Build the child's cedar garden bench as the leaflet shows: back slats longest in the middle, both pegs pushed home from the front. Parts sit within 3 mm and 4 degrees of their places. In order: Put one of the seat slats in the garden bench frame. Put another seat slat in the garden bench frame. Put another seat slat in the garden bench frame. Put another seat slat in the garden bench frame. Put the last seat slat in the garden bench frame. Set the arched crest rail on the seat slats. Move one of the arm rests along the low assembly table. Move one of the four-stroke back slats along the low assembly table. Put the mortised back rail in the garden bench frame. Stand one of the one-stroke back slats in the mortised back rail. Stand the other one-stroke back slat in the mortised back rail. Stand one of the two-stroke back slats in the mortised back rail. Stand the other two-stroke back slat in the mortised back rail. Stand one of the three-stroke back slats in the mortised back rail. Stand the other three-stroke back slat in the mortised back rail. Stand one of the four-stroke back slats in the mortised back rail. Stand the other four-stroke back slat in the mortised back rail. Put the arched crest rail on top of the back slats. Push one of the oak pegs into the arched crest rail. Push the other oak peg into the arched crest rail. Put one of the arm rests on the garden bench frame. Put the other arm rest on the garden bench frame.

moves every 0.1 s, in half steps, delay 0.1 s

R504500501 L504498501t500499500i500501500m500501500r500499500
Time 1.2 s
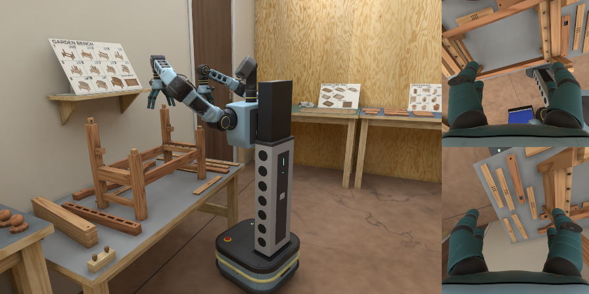C516 R471560691500600500429500429112t519434631i519566631m481566631r481434631e534536721 L418547620500600500571500571112t519566631i519434631m481434631r481566631e453522559

R514506511501492504500e519498517 L497512495501494502500t500488500i500512500m500512500r500488500e503500495
R530518530502480511500e548496540 L486534489503486505500e508506483
R551540555502462519500e593496569 L472568479504476509500t500489500i500511500m500511500r500489500e504526466
R571570576502448525500e631514590 L463602473506468512500t500489500i500511500m500511500r500489500
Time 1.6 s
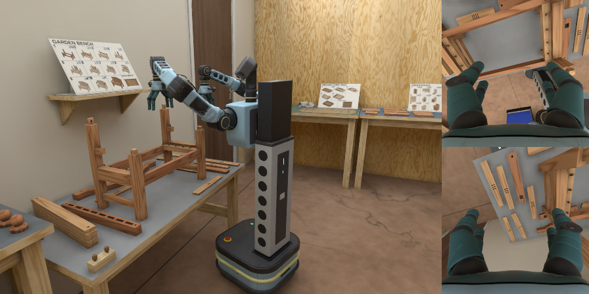C516 R473561693497600501433499425112t519434631i519566631m481566631r481434631e536536723 L417550619499600501568500573095t519555631i519444631m481444631r481556631e453523558

R584594589503438530500e654542597 L458628468505464513500t500489500i500511500m500511500r500489500
R591610595503434531500e666572592 L459644464502460511500t500489500i500511500m500511500r500489500
R599612595504432528500 L460646458496460507500t500491500i500511500m500511500r500489500
R607608595503432523500 L467640449490458500500t500495500
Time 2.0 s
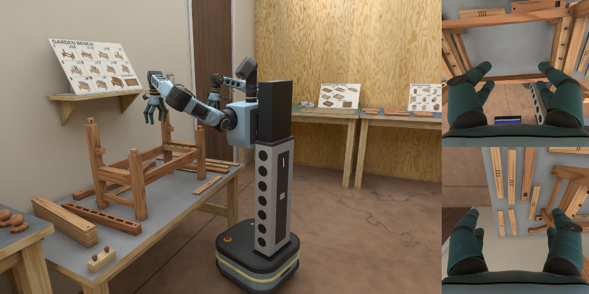C516 R484575707481598499461491408112t519434631i519566631m481566631r481434631e558541738 L410569614493600502552502585071t519542631i519456631m481456631r481544631e452532550

R619596589505432513500 L474622443485462492500t500483497i500526496m500526496r500474496
R632582584507434504500 L483600441480464487500t500495499i500508499m500508499r500492499
R645562575511436490500 L491568449483474486500t500502500i500497500m500497500r500503500
R655542565512438476500 L497540467486484491500
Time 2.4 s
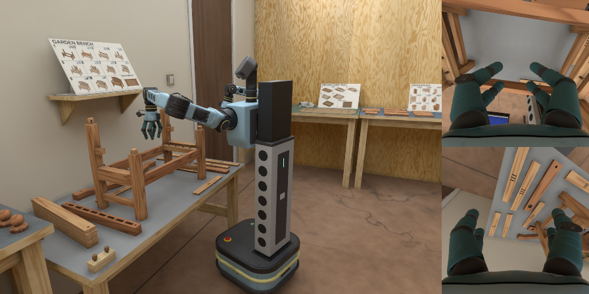C516 R502590720474596493497492400112t519434631i519566631m481566631r481434631e585555744 L405588606498600494534506594043t519531630i519472630m481472630r481528630e450541546

R660524564509442469500
R660512570503444470500
R661510568500450475500
R665516561500456484500
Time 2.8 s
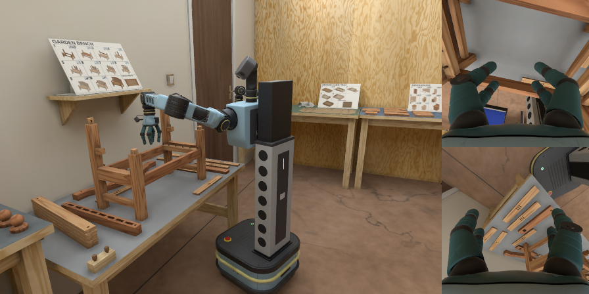C516 R526594731489599492527495404112t519434631i519566631m481566631r481434631e604560740 L405591602501599490530509595059t519538631i519462631m481462631r481538631e450541546

R670526548503460488500
R674532538506462491500
R676536531510462494500 L500498498
R675538526512464494500e610526363 L500498498e498502501
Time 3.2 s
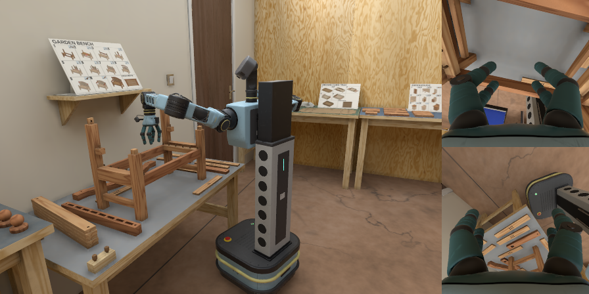C516 R552599738496600491547494412112t519434631i519566631m481566631r481434631e624564727 L405591603501599490530510595060t519538631i519462631m481462631r481538631e450541547

R672538521512466494500e595516356 Le502496500
R664538520512466494500e575508355
R648534518510470494500e557492368
R628528515509474496500e540484382
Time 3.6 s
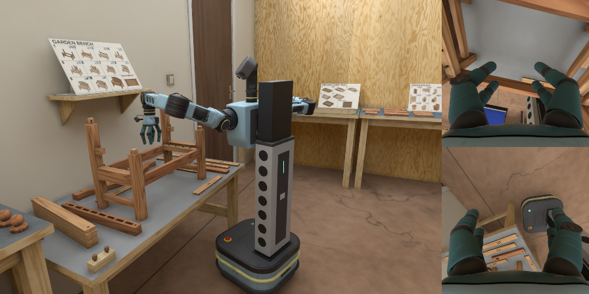C516 R578605742498600496563499423112t519434631i519566631m481566631r481434631e640567705 L405591602501599489530510595060t519538631i519462631m481462631r481538631e450541547

R594518512507482496500e523482417
R556510507
hold
hold
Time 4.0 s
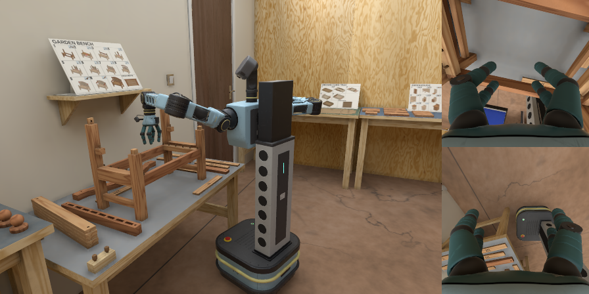C516 R592608743500600500571500429112t519434631i519566631m481566631r481434631e645565690 L405591602501599489530510595060t519538631i519462631m481462631r481538631e450540547

R504500501
R502500500500500500500
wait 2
R500496500 L500496500
R500484498e500486500 L500486500e500488500
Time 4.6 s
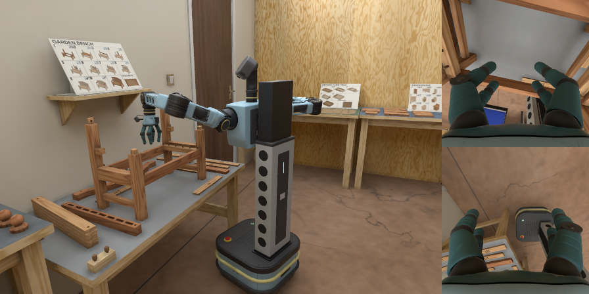C516 R592608744500600500571500429112t519434631i519566631m481566631r481434631e645564690 L405591602501599489530510595060t519538631i519462631m481462631r481538631e450540547

R500470498e500470500 L502470499e500472498
R502452499e500452500 L502452499e500454498
R502436500e500442502 L502436499e500442500
R502430500e500438502 L500430498e500438500
